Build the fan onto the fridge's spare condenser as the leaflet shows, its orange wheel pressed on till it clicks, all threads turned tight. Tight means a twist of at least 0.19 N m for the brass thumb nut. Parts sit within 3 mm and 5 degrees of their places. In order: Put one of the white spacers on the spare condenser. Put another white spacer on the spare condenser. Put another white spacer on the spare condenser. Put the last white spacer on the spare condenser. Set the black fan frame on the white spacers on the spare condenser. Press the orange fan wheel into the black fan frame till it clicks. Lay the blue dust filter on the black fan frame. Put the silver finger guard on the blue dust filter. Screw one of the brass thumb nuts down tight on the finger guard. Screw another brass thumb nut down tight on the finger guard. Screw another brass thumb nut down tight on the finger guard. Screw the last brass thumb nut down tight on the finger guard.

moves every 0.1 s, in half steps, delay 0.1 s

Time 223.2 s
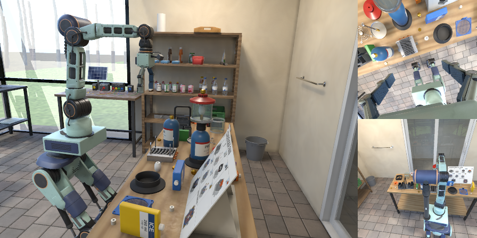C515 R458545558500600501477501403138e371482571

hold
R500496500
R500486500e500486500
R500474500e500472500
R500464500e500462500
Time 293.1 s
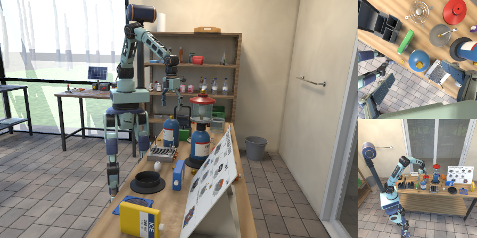C515 R491579617502600502563500422138e427466661

R564504584502514498500
R564506584502514498500
R564508588502516496500
R564508588502516496500
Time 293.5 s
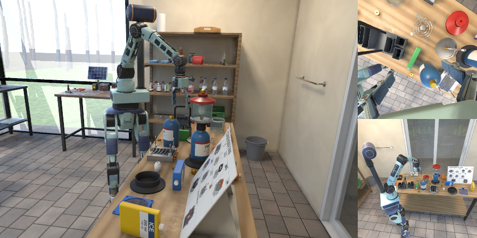C515 R505580636504600502553500415138e435465668

R564506584502516498500
R564506584502516498500
R566506586502516496500
R564506584502516496500
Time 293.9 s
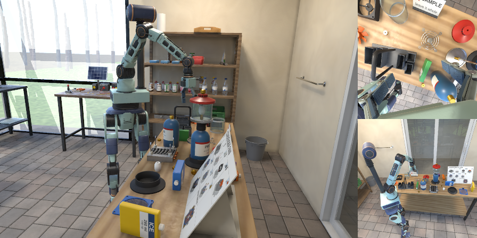C515 R519582655506600503542500409138e444465675

R562510584502514498500
R562512584500514496500
R562516584500516496500
R562520584502516496500
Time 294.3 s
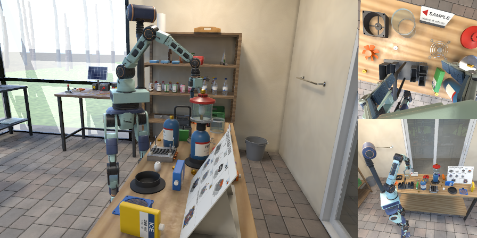C515 R533584674508600502531500405138e453468682

R562528582502514496500
R562534582500514496500
R560536580500514498500
R560538580500514496500
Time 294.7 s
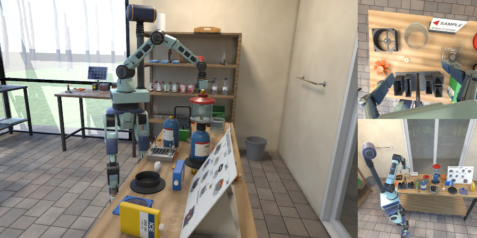C515 R546590692510600502519500402138e464474690

R558540580500516496500
R558538580500514496500
R560538580500514496500
R560538578500514496500
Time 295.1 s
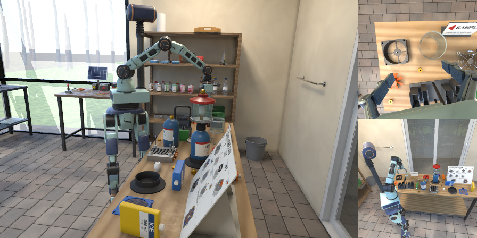C515 R559598710511599501508500400138e476485701

R558540578500514496500
R554544576500514496500
R544558560500510496500
R530568540500508496500
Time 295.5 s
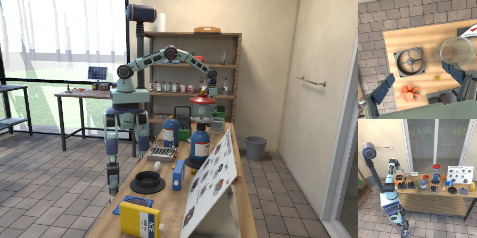C515 R572607727513599499497500400138e485500713

R516556518
R506540506
R502520500
hold
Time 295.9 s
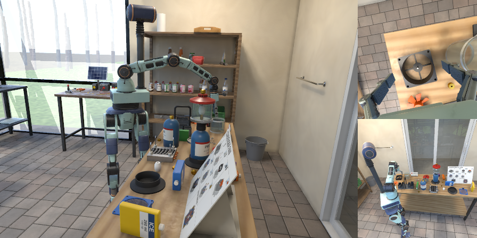C515 R576619733514599499493500400138e489512718

hold
R500500498
hold
hold
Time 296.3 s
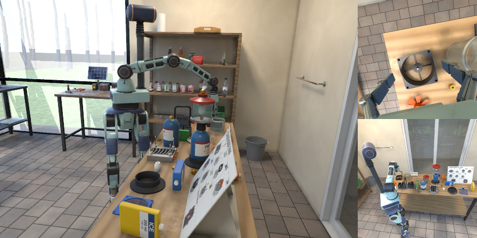C515 R576620732514599499493500400138e489512718

hold
R492506502
R486516504
R486534504500498500500
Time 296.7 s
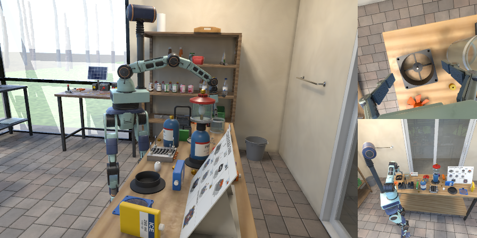C515 R575621733514599499493500400138e489511718

R490550502
R494550502
R498538502
R500524500
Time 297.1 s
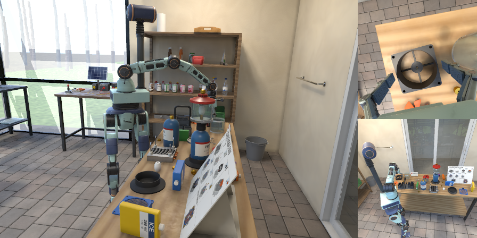C515 R573631733514599499494500400138e490515718

R500516500
hold
hold
R500500500
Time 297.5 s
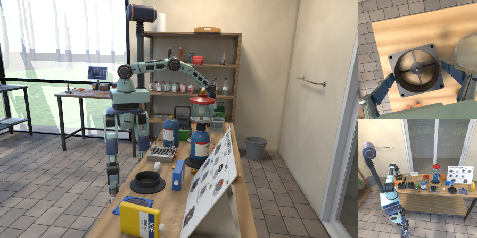C515 R573634733514599499494500400138e490518718

R500500500500500500472
hold
hold
hold
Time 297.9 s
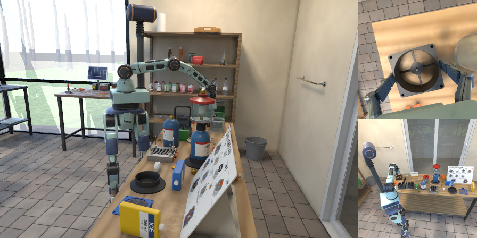C515 R573634733514599499494500400123e490518718

hold
hold
hold
hold
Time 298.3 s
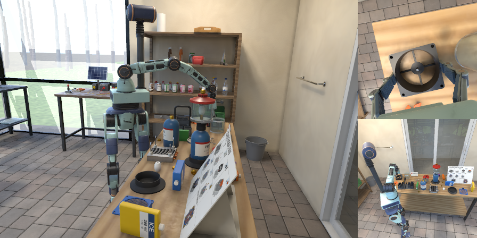C515 R573634733514599499494500400119e490518718

hold
hold
R500486500
R498468498
R496438492
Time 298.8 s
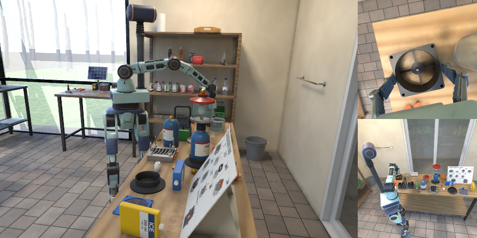C515 R573632733514599499494500400119e490517718

R492416486
R490400480
R484402474
R474410456500502502500
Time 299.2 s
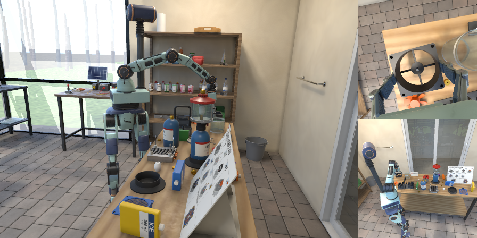C515 R571614730515599499494500400119e486504716

R464424438
R456438424
R452450420
R452452416500502502500
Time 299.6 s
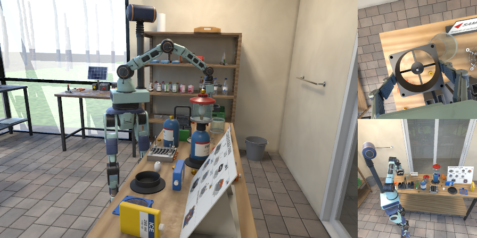C515 R563598716515599499494500400119e478487708

R450452416
R450452418500502502500
R452452416500502500500
R450456414500502500500
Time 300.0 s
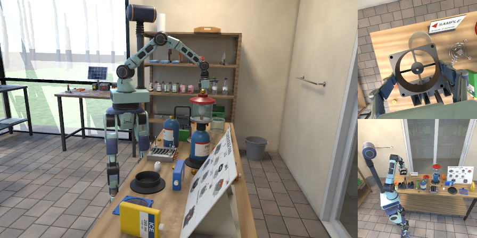C515 R552588697514599499492500400119e467475698

R448462412500502502500
R446470410500502502500
R446480408
R446490406500502502500
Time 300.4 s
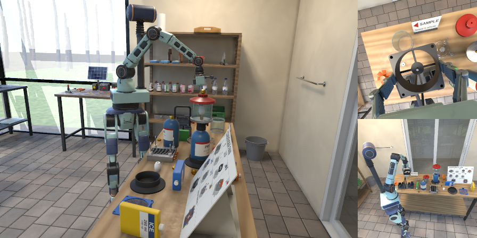C515 R541580678514599499491500400119e456467690

R446494406
R444498408500502500500
R444500406498502500500
R444500406498504500500
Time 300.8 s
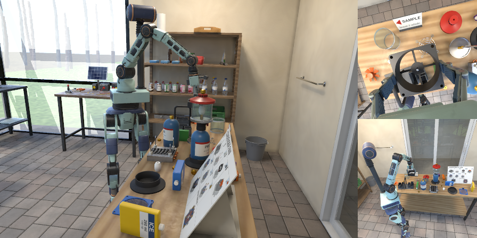C515 R529579657514599499490501401119e448464682

R446500408
R444500406
R444500406500502502500
R446500408
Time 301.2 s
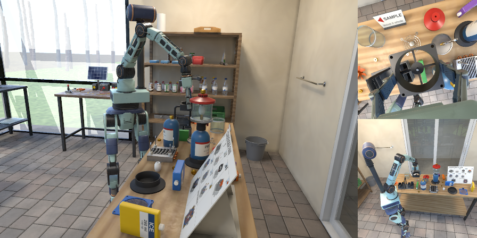C515 R517579637514599499488500401119e441464674

R446498408498502500500
R444498406
R444500406500502500500
R446502408500504500500
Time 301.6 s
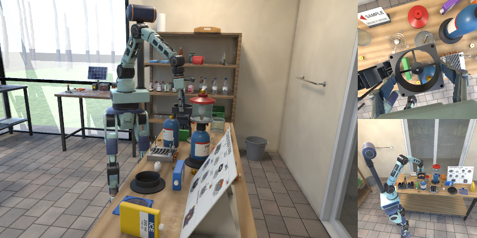C515 R505579616514599498487500401119e436466666

R446500408
R444500408
R444504406
R448518410498502500500
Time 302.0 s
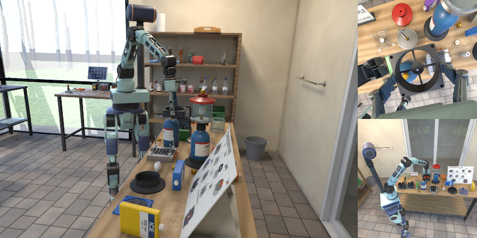C515 R493580596514599498486500401119e430471657

R450538416
R456560428498502500500
R464574436
R472580450500502500500
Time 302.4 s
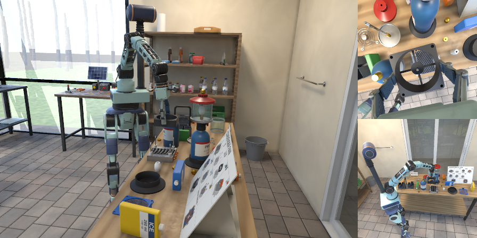C515 R482590578514599498485500401119e427481646

R478576462
R486560478
R494538490
R498516498
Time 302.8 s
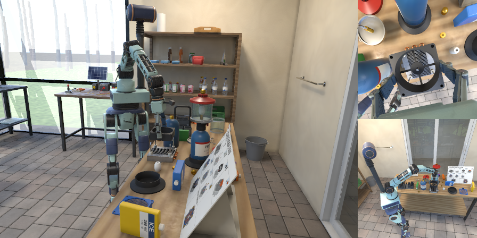C515 R478605571514599498484501401119e427494638

R500506500
hold
R500500502
R500500500
R500500500
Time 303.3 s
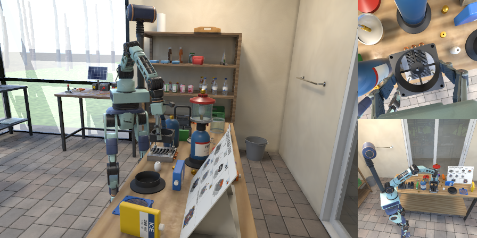C515 R478607571514599498484500401119e427495638

hold
hold
hold
R500500500
R502504500
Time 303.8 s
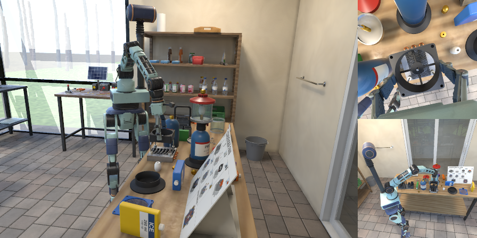C515 R478607571514599498484500401119e427495637

R502508500
R502508500
R500508500
R500508500
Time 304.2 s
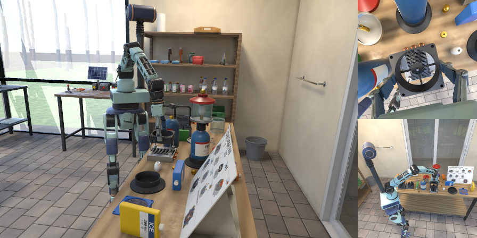C515 R479608571514599498484500401119e428496637

R500510500
R500510500
R500510500
R500508500
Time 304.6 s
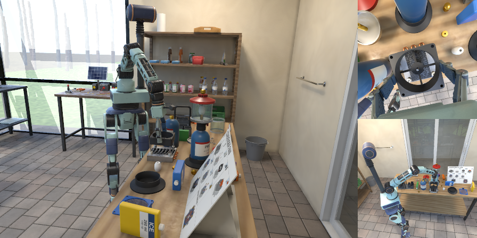C515 R479611571514599498484500401119e428497636

R500508500
R500510500
R500508500
hold
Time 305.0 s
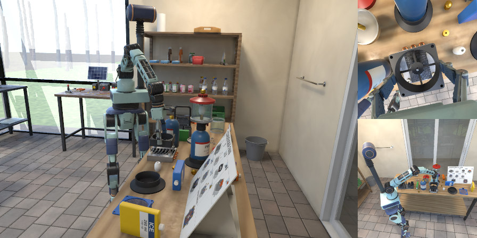C515 R479613571514599498484500401119e428499636

hold
R500510502
R500524500
R500534500
R500534500
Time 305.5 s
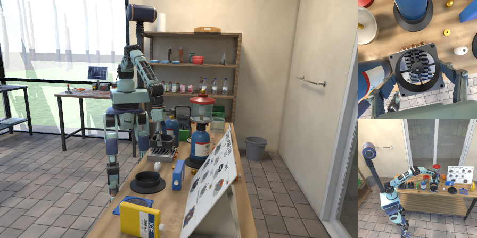C515 R479616571514599498484500401119e429501635

R500526500
R500516500500500500513
R500506500
hold
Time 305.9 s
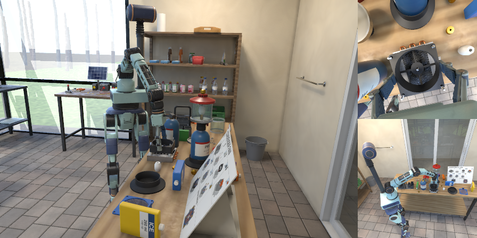C515 R479622571514599498484500401120e429504634

hold
hold
hold
R500486500
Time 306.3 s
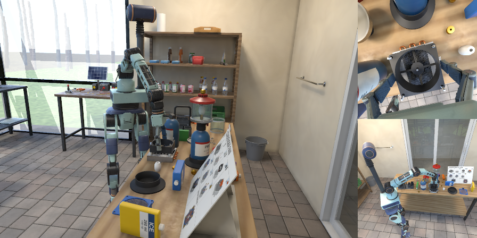C515 R479622571514599498484500401132e429504634

R500466500
R500438500
R500416502500500500460
R502400510500500500460
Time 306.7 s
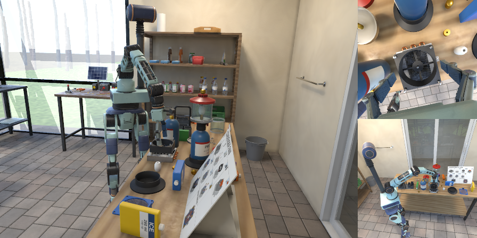C515 R479612571514599498484500401132e428500636

R506398522500498500460
R512402538500498502460
R518408554502498502460
R524426572502498502460
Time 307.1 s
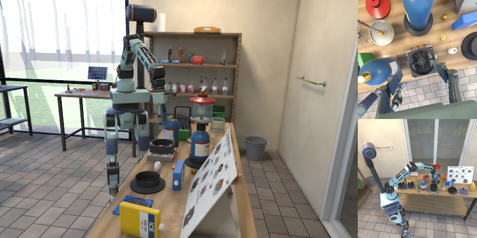C515 R480591577514599497485499401090e427485643

R528442586502496502473
R532464594502496504500
R534478600502494504500
R534492604
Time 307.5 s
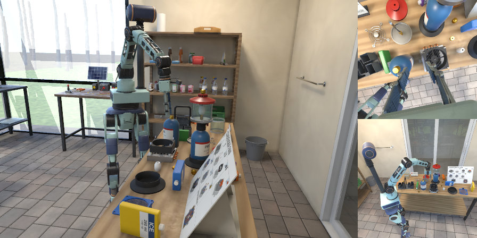C515 R487580596512599498487500401056e427471655

R534498604502496502500
R534500604502494502500
R534500604502494502500
R534500606502496502500
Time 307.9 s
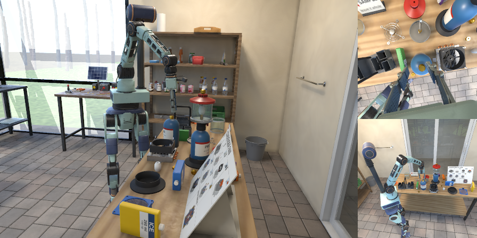C515 R494579619510599499491500400056e429463666

R534500606500496502500
R534500604500494504500
R534500602
R534500606502496502500
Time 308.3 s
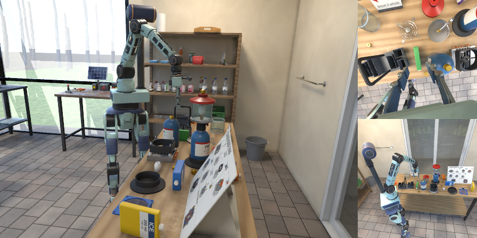C515 R501579642508600499495499400056e432458677

R534498604502494502500
R534500604502494502500
R534500602502496502500
R534498602502496502500
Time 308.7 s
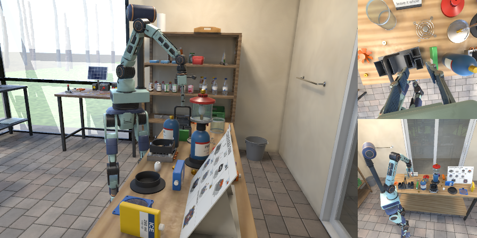C515 R508579665507600500498500400056e436456685

R534500604500496502500
R534500606500494502500
R534500604502494502500
R534502600502496502500
